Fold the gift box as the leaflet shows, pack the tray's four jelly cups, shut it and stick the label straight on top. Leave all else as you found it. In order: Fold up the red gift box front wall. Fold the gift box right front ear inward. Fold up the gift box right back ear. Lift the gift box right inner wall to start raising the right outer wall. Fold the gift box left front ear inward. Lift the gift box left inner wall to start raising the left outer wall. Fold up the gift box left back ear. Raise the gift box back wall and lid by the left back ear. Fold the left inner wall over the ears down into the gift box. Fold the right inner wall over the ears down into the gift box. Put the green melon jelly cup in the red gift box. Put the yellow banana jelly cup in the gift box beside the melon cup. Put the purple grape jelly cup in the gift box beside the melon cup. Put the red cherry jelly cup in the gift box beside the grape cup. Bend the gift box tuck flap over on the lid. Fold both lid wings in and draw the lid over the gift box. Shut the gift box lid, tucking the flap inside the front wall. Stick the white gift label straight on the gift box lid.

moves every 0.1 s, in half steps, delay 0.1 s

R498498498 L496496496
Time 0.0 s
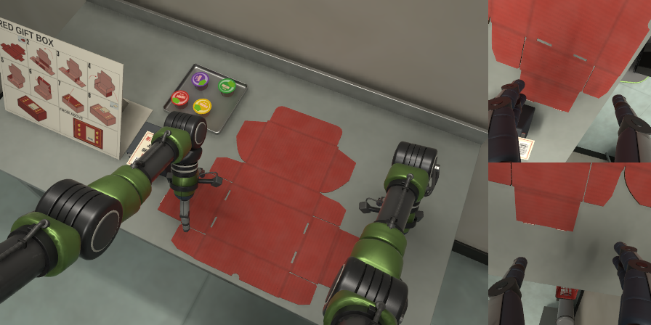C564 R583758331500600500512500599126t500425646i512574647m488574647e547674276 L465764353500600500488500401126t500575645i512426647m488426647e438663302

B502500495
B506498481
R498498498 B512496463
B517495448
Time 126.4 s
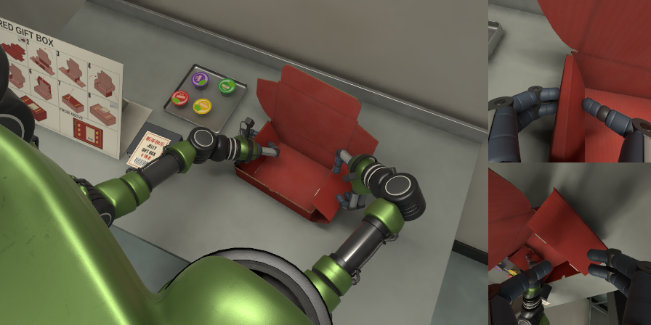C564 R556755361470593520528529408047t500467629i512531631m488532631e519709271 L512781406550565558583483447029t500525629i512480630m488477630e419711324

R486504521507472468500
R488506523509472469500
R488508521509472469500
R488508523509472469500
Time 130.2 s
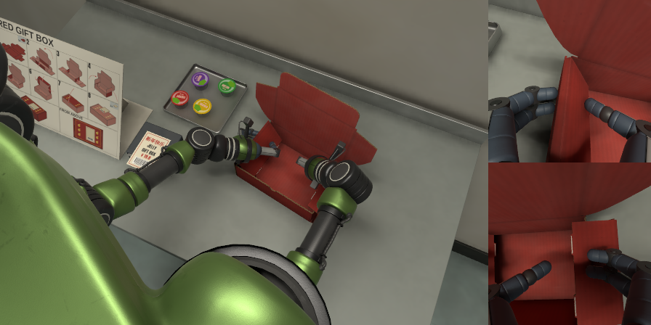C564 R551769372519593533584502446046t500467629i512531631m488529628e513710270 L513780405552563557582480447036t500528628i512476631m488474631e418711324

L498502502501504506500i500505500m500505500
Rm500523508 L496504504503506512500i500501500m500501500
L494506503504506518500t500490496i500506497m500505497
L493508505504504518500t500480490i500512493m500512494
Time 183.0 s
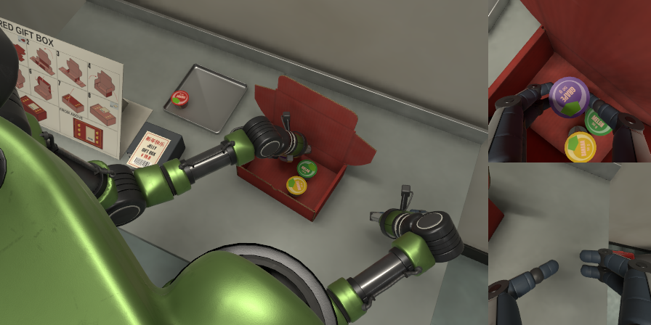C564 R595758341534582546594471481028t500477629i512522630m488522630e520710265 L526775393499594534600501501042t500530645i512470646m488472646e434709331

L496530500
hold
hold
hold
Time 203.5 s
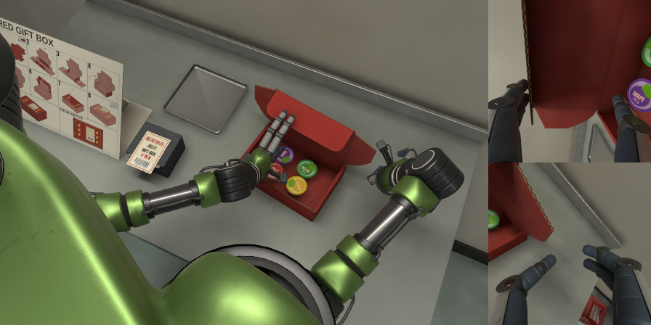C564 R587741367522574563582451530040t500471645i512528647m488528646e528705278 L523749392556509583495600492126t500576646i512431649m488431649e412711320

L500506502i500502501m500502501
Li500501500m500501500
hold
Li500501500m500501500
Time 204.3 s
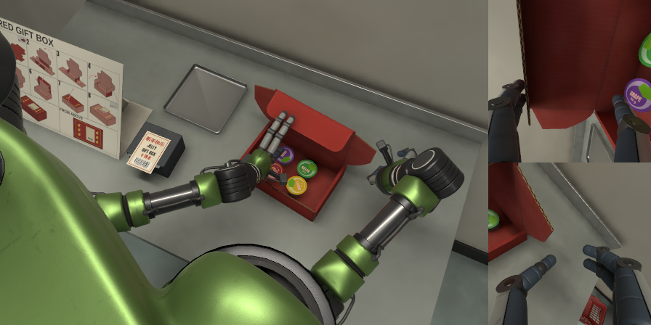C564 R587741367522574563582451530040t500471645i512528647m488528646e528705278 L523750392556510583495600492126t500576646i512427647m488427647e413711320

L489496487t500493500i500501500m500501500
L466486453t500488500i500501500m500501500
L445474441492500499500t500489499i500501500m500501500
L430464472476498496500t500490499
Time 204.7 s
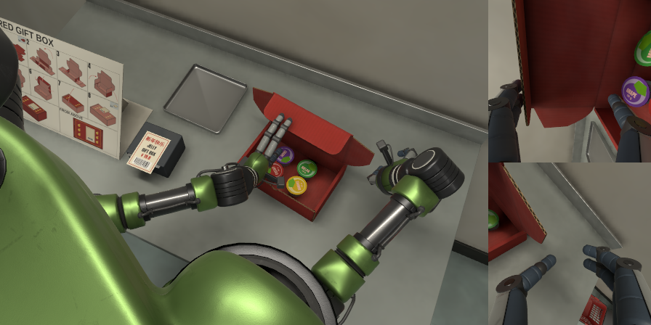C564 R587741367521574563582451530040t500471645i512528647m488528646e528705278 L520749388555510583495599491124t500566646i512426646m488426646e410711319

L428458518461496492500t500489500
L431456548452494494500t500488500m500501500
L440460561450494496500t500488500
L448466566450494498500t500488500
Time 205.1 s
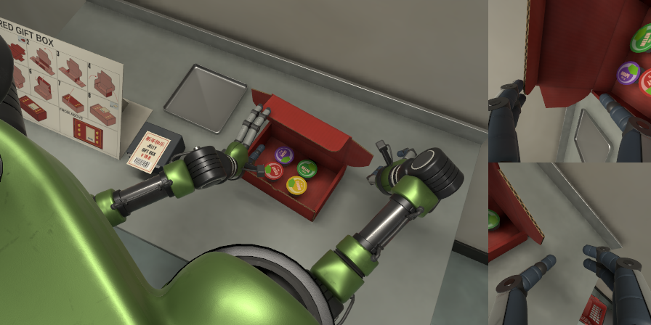C564 R587741367522574563582451530040t500471645i512528647m488528646e528705278 L507742391554528579498595468109t500553646i512426646m488426646e400710314

L455472572448494499500t500488500
L463478581448494499500t500488500
L468486589448494499500t500488500
L471496600450494500500t500492500i500501500m500501500
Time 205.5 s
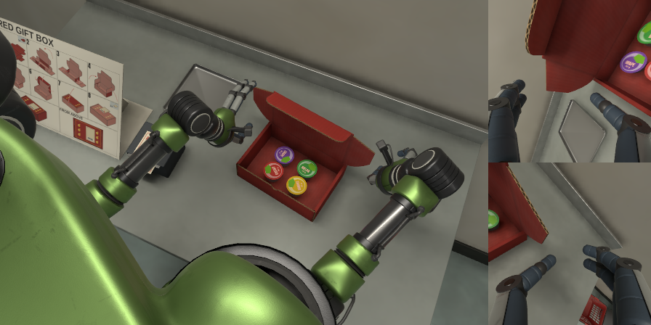C564 R587741367521574563582451530040t500471645i512528647m488528646e528705278 L500738404552552568500579439095t500538646i512427646m488427646e409711315

L474504608450494500500t500498499i500506501m500506501
L476510614450494498500t500498500i500502500m500502500
L479510603456496496500t500496500i500509500m500509500
L486506563472496498500i500511500m500511500
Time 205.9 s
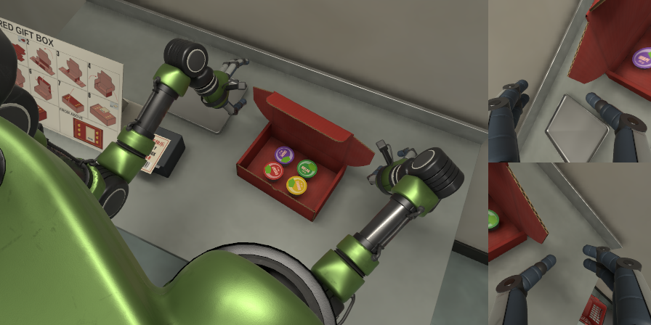C564 R587741367521574563582451530040t500471645i512528647m488528646e528705278 L495740424550570550503556417085t500533645i512431647m488430647e423710334

L492500525i500512500m500511500
Li500511500m500511500
Li500511500m500511500
L500498496i500511500m500511500
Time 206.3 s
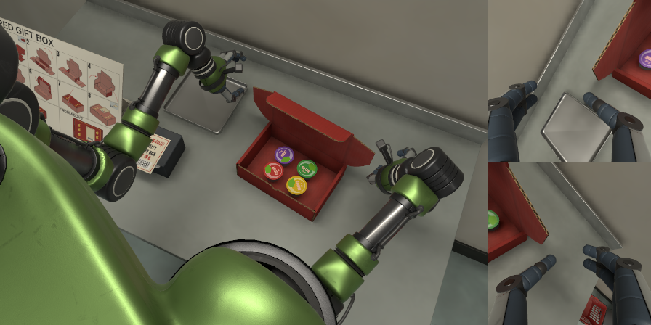C564 R587741368522574563582451530040t500471645i512528647m488528646e528705278 L494741429550574544505549413067t500529645i512445647m488445647e427708344

Li500511500m500511500
Li500511500m500511500
L500502500i500512500m500512500
L500500498i500512500m500512500
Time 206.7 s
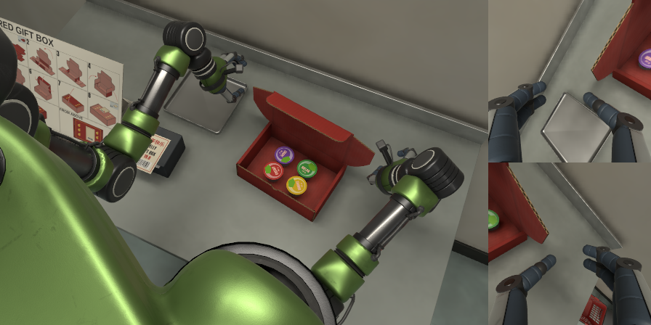C564 R587741368522574563582451530040t500471645i512528647m488528646e528705278 L494741429550574544505549413054t500529645i512459647m488458647e427708344

Li500512500m500512500
Lt500497500i500501500m500501500
Lt500499500i500502500m500502500
Lt500499500i500502500m500502500
R496498500 L500500498t500501500i500502500m500502500
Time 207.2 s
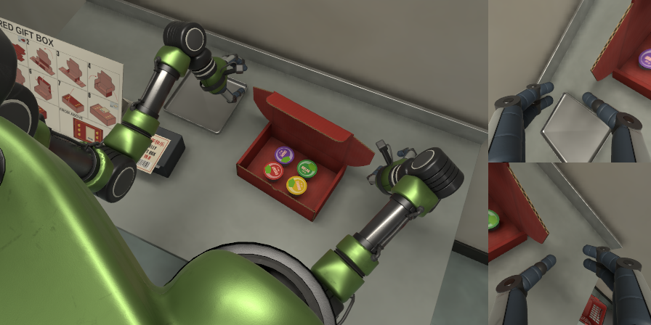C564 R587741367522574563582451530040t500471645i512528647m488528646e528705278 L494741429550574545505549413042t500528645i512468647m488468647e427708344

R465498513502500500500 L515500487500502500500i500503500m500504500
R427500530504502498500 L533498471500502498500
R415500535504504500500 L546498460502502498500t500501500
R429498530502504504500 L548498454502502498500
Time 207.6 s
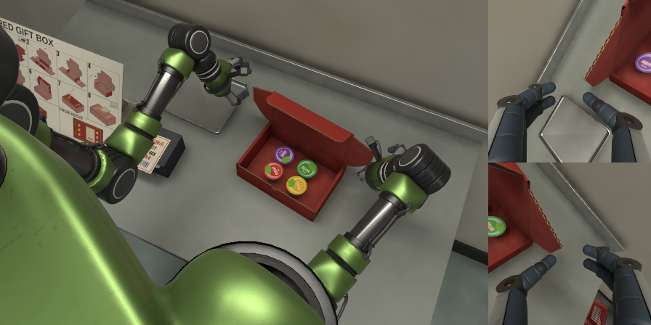C564 R579741371522574564582450529040t500471645i512528647m488528646e525706277 L498741426551574544504549413040t500529645i512471647m488472647e428708343

R456498516 L546498456500500498500
L542498462494498497500
R496500502500500502500 L528498474
L513498487
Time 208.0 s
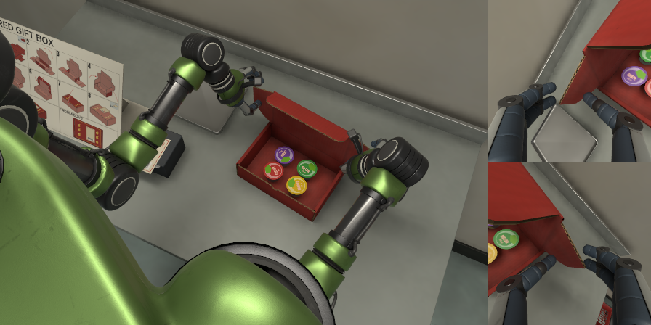C564 R572741374522574564583452527040t500471645i512528647m488528646e522707277 L506741419551574544505548412040t500529645i512472647m488472647e429709340

hold
hold
hold
hold
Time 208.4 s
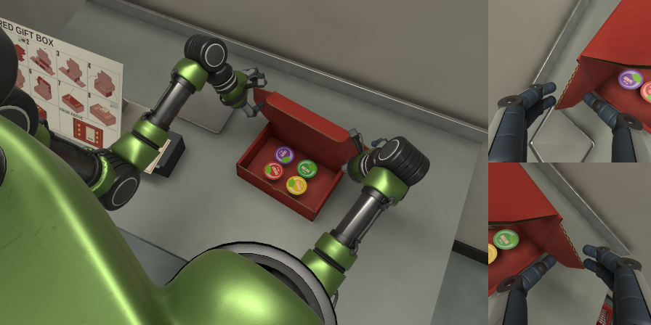C564 R572741374521574564584453527040t500471645i512528647m488528646e522707277 L507741418551574543506547412040t500529645i512472647m488472647e429709340

hold
L498498498
hold
R498498498
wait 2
Rt500505500i500495500m500496500 L498498498t500495500i500506500m500506500
hold
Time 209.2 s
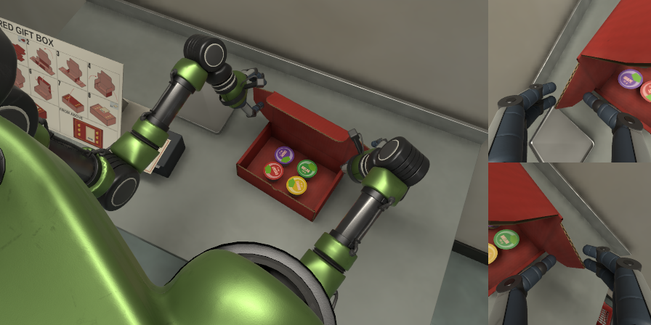C564 R572741374521574564584453527040t500471645i512528647m488528646e522707277 L507741418551574543505547412040t500529645i512472647m488472647e429709340

Ri500495500m500496500 Lt500495500i500506500m500506500
Rt500505500i500495500m500496500 Lt500495500i500506500m500506500
Ri500495500m500496500 Lt500495500i500506500m500506500
Rt500505500i500495500m500496500 Lt500495500i500506500m500506500
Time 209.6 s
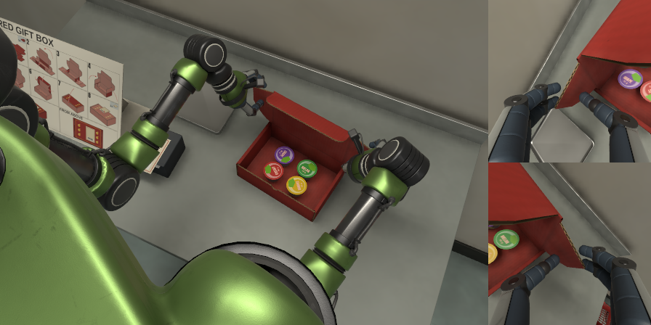C564 R572741374521574564584453527028t500477645i512521647m488523646e522707277 L507741418551574543505547412025t500522645i512479647m488480647e429709340

Rt500505500i500495500m500496500 Lt500495500i500506499m500506499
Rt500505500i500495500m500496500 Lt500495500i500506499m500506499
Rt500505500i500495500m500496500 Lt500495500i500505500m500506500
Rt500505500i500495500m500496500 Lt500495500i500504500m500505500
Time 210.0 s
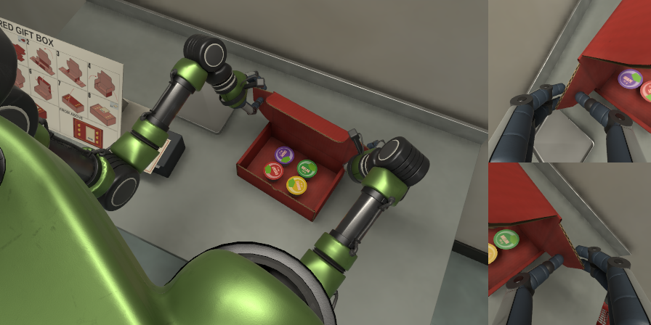C564 R572741374521574564584453527017t500483645i512516647m488519646e522707277 L507741418551574543505547412013t500516645i512486646m488486647e429709340

Rt500505500i500495500m500496500 Lt500501500i500504500m500499500
Rt500505500i500495500m500495500 Lt500501500i500505500
Rt500500501i500495500m500501500 Li500505500
Rt500499500i500495500m500501500 Li500505500
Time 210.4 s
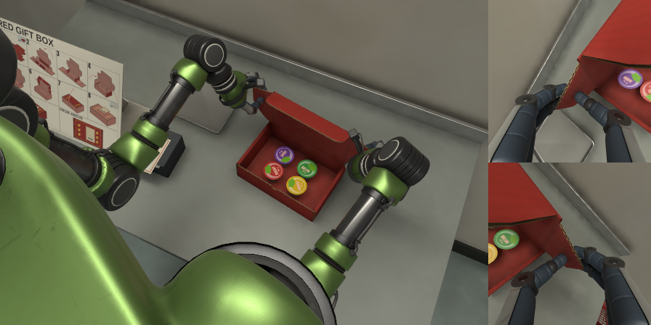C564 R572741374521574564584453527008t500488646i512510647m488516647e522707277 L507741418551574543505547412010t500516646i512491647m488486647e429709340

Rt500501500i500497500m500498500 Lt500497499i500501499m500503499
Rt500507497i500497498m500493498 Lt500491496i500504497m500508497
Rt500514494i500493496m500488496 Lt500485493i500508495m500513495
Rt500518491i500489494m500485494 Lt500485493i500510495m500514494
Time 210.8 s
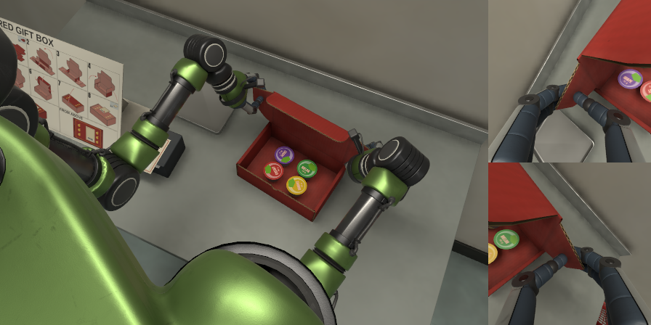C564 R572741374521574564584453527005t500489645i512507646m488515647e522707277 L507741418551574543505547412004t500513644i512495645m488488646e429709340

Rt500516492i500489494 Lm500512495
Rt500514493i500488494m500488495 Lt500488495
Lm500510496
hold
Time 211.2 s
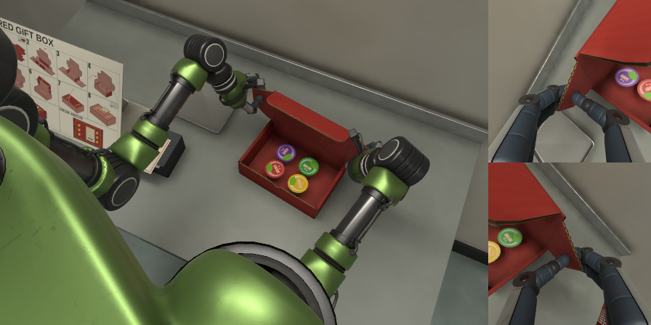C564 R572741374521574564584453528001t500491644i512506646m488513646e522707277 L507741418552574543505547412001t500511643i512496645m488490645e429709340

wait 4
R496498496499504506500 L497498494494496499500
R487498487496512520500 L491498483480490498500
R478498480495520532500 L488498473466480493500
R472498479497528538500 L491500467463472489500t500490496i500510495m500511496
R468500481501532538500 L493500463465468485500
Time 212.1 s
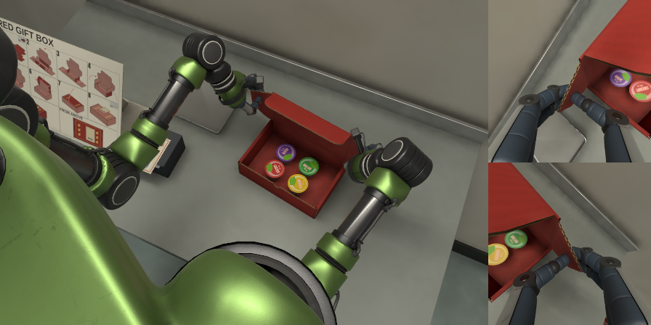C564 R571741372517578561590462523000t500492643i512505645m488513646e522707277 L506741416550578538511538408000t500510643i512496644m488490645e429709341

R465500483505536537500t500511495m500488495 L497500462467466483500
R465502487507536537500 L499500462468464481500
R467502491507538535500 L505502466470462481500
R470502495507538533500i500487494m500491497 L507502470472460481500i500512494
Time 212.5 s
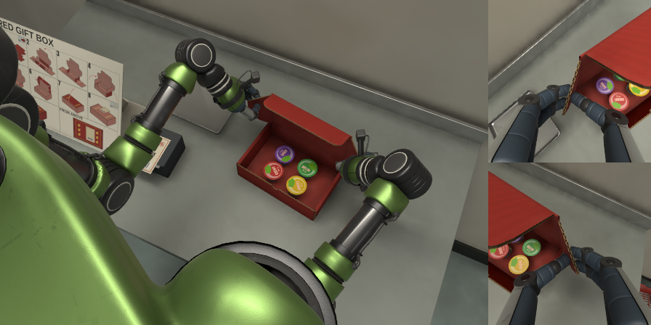C564 R565741369512580558599483502000t500493643i512506646m488511645e520708273 L505741410550580532533516407000t500509643i512495645m488492645e426710337

R472502498507538533500 L510502475474460482500
R472504499507538531500 L508502475474462482500m500506497
R472502498507538531500 L508502475474462482500
R470504497509540531500i500486493m500494498 L508502473474460480500
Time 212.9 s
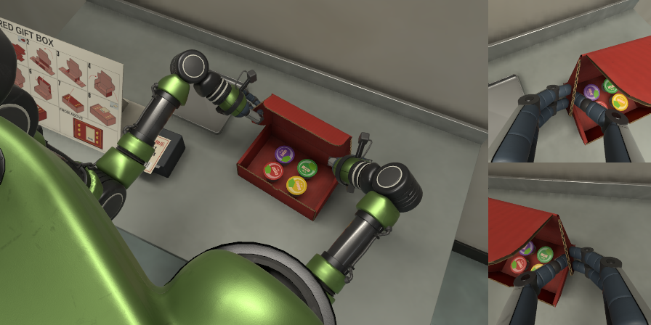C564 R561742369510580559598504478000t500493644i512506646m488510644e516710268 L506742406551580530556496417000t500510643i512495645m488493644e422711331

R470506499513544531500 L513504471476456476500
R468506503517546532500 L515506471478454474500
R466508503519548532500 L515506469478452472500
R464514499524542526500 L511512467485458469500
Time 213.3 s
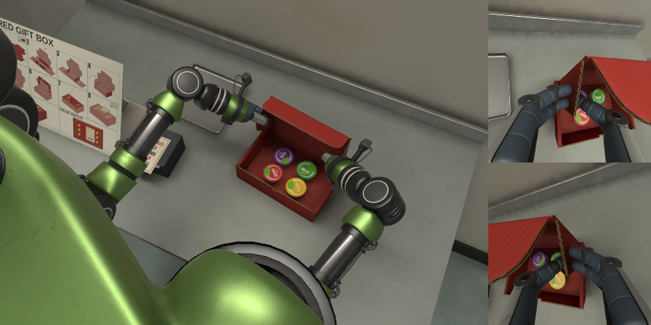C564 R556743369511578561586524454000t500492644i512506645m488509644e509711261 L508743402553578532574476437000t500510644i512496644m488493644e417711323

R459528484534524507500 L500526458505476464500
R460538470539506487500 L488538453527494468500t500489495i500513494m500505499
R467544465533492471500t500513493i500488495m500496499 L480542458540508479500i500511495m500504499
R477542470525484464500 L481540468543516492500
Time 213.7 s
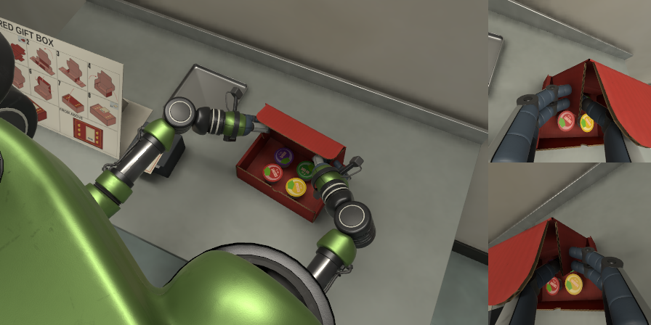C564 R550746368518567572574539446000t500491645i512507645m488508644e500711250 L509746396561567542577460450000t500511644i512495644m488494644e409711312

R482538474518480461500 L484538474542518498500
R486538477516480461500 L486538479542518500500
R488538481511482463500 L488538481538518501500
R487536485511486465500 L489538485536516503500
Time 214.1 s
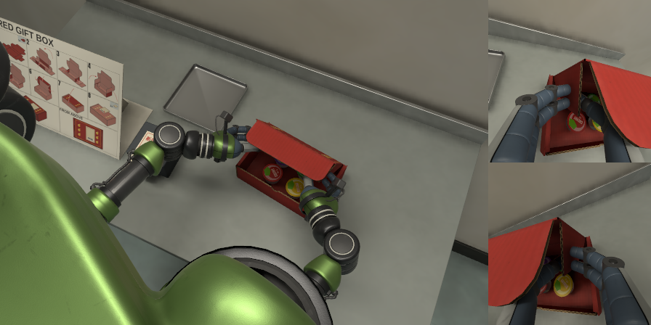C564 R548752362524551583586527458000t500492644i512508645m488508644e495710244 L505751391568551553571473435000t500511644i512494644m488494644e404709306

R487536485509486467500m500498499 L491536485534514505500
R491532485505486466500 L489534489534514507500
R501524484497484464500 L484526497533516515500m500502499
R507516487491486465500 L484516503528514521500
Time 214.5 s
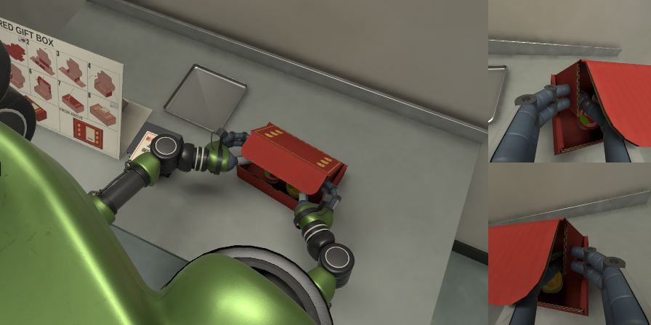C564 R547757359528540587593511465000t500492644i512510645m488507644e494710243 L502757389571540558566489426000t500510644i512493644m488495644e403709304

R507508491492490477500i500483494m500499500 L490508503519510516500i500516494
Ri500481493
L498504500
Ri500483493
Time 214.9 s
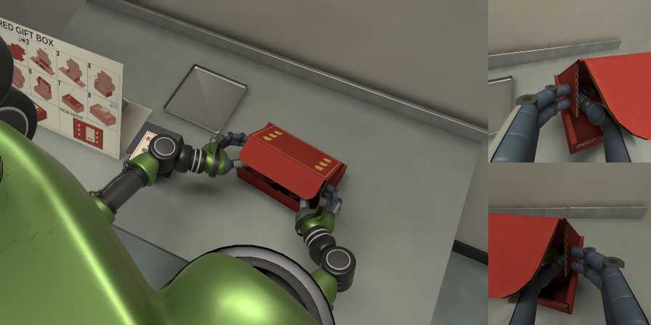C564 R548759357529538588595495471000t500492644i512509645m488508644e493710243 L500759390572538559562505422000t500511644i512494644m488495644e404709303

Rt500513494i500485494
Ri500484493 Lt500492497i500509497m500501500
Lt500499499i500502499m500499500
Ri500482492 Lt500501500i500499500
Lt500502500i500497500m500497500
Rt500513493i500483493 L500502500500500502500t500503500i500496500m500496500
Lt500506500i500492501m500491501
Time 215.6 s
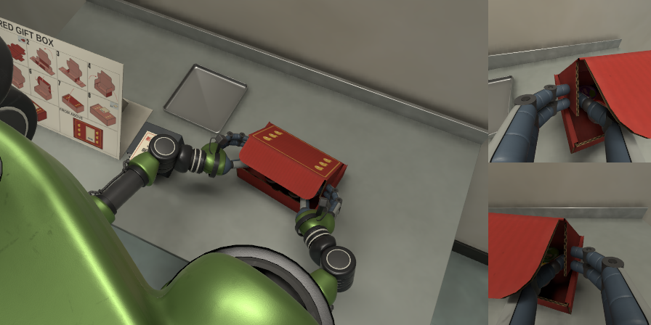C564 R548759357529539588595495471000t500492644i512508645m488508644e493710243 L500759390572539558561505421003t500513645i512492644m488493644e404709303

Lt500515501i500482502m500482502
Li500483502m500482502
hold
Lt500504500
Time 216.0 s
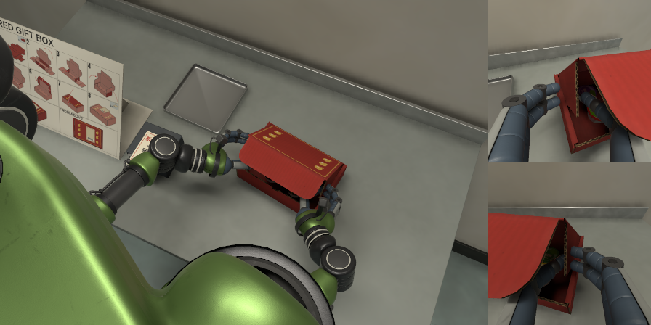C564 R548759357529539588596495471000t500492644i512508645m488507644e493710243 L500759390571539558562505421033t500527645i512476646m488476646e404709304

Lm500497500
hold
Ri500482492m500500501 Li500499500
hold
L495500491498500504500
L484498476493496511500
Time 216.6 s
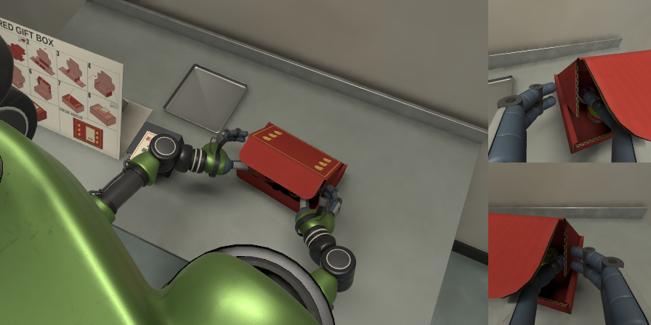C564 R548759357529539588596495471000t500492644i512508645m488508645e493710243 L500759390571539558562505421040t500529645i512472646m488472646e404709304

L473496463488494519500
L466494455486492523500
L464492457492494525500
L467484463503506530500
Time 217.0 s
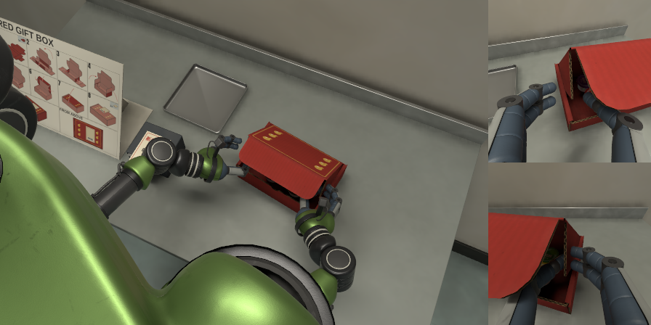C564 R548759357529539588596495471000t500492644i512508645m488508645e493710243 L496759383564551558564507423040t500529645i512472646m488472646e399707299

L471474469515518535500
L477462470521526540500
L483452466524526540500
L491442461524526540500
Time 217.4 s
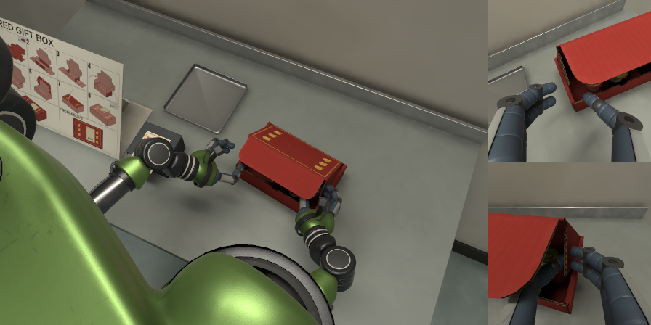C564 R548759357529539588596495471000t500492644i512508645m488508645e493710243 L491754377557560556551527419040t500529645i512472646m488472646e394705296

L504438460525526538500
L517436463527528539500
L531438471527528539500
L540446477527528539500
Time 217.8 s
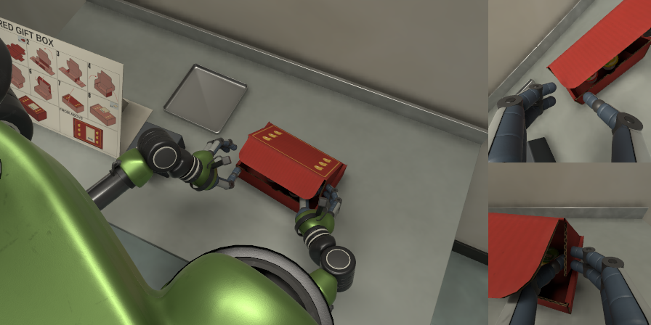C564 R548759357529539588596495471000t500492644i512508645m488508645e493710243 L492743370552564557527551418040t500529645i512472646m488472646e389705300

L547454486527526539500
L553464493525528538500
L556472499525528536500
L558480505525530536500
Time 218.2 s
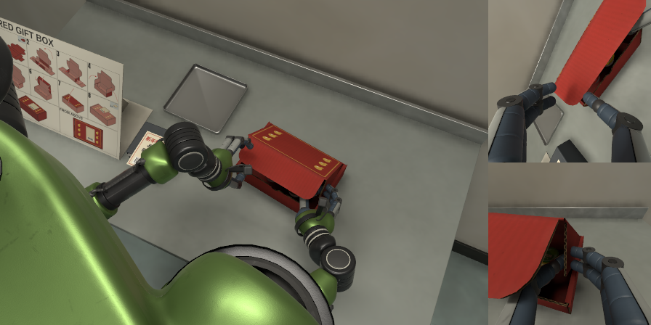C564 R548759357529539588596495471000t500492644i512508645m488508645e493710243 L500735368546566559499567426040t500529645i512472646m488472646e397709312

L559488509525530536500
L559494513523532538500
L553504515519528532500
L533522513510518521500
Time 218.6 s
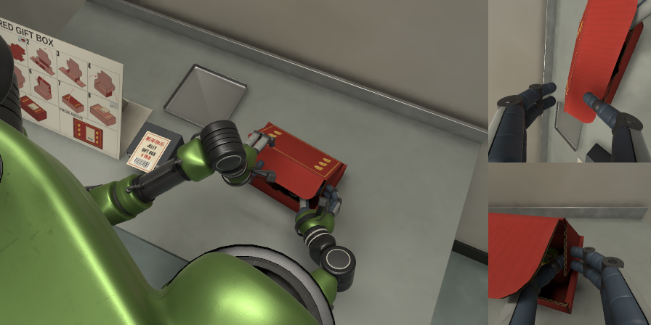C564 R548759357529539588596495471000t500492644i512508645m488508645e493710243 L511733370543567561470574440040t500529645i512472646m488472646e413711320

Ri500484493m500494496 L515532509
L502524504
L498510500
Lt500501500
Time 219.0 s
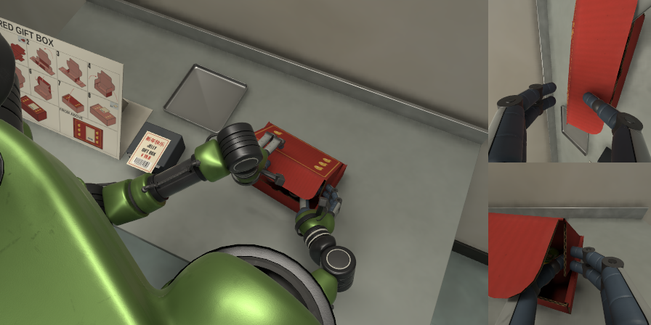C564 R548759357529539588596495471000t500492644i512508645m488506644e493710243 L515738372542568561462574444039t500529645i512472646m488472646e420711322

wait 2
Rt500508496i500490496m500498499
Rt500501500i500498500m500499500 Lt500503500
Rt500499500i500501500m500501500 Lt500503501
Rt500498500i500503500m500503500
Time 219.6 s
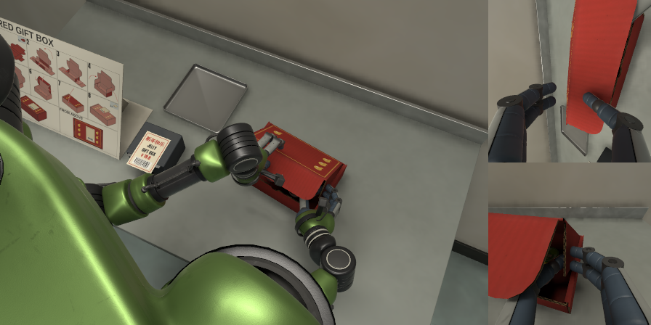C564 R548759357529539588596495471000t500490645i512508645m488506644e493710243 L515738372542568561462573444040t500529645i512472646m488472646e419711322

Rt500497499i500504500m500504500
Rt500493500i500507500m500507501
Rt500485501i500515501m500517502
Rt500478501i500522501m500525502
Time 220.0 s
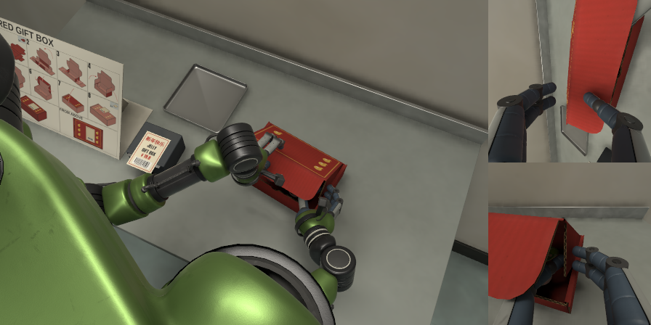C564 R548760357528539588596495471011t500485645i512514645m488512644e493710243 L515738372542568561462573444041t500530646i512472646m488472646e419711322

Rt500479501i500521501m500522502
Rt500486500m500515501
hold
Ri500503500
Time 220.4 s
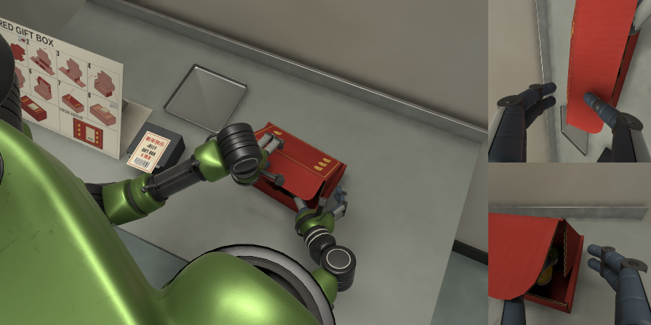C564 R548759357528539588596495471056t500462646i512536647m488536647e493710243 L515738372542568561462573444041t500530646i512472646m488472646e419711322

hold
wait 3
R495498493496500500500
R484496476488504501500 Lt500501500
R473496461480508504500
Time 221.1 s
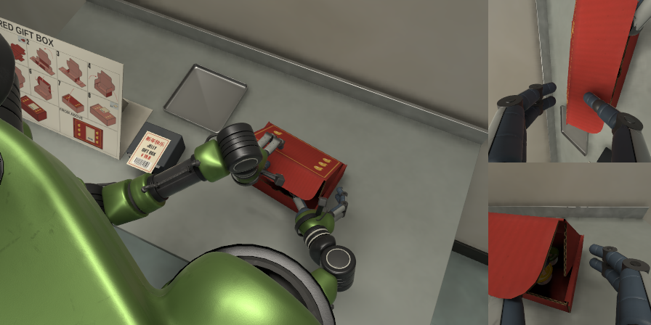C564 R548759357529540587596494471059t500461646i512538647m488538647e493710243 L515738372542568561462573444041t500530646i512472646m488472646e419711322

R468496451473510506500
R486490451469508507500
R531478451465502511500
R576466461462498517500
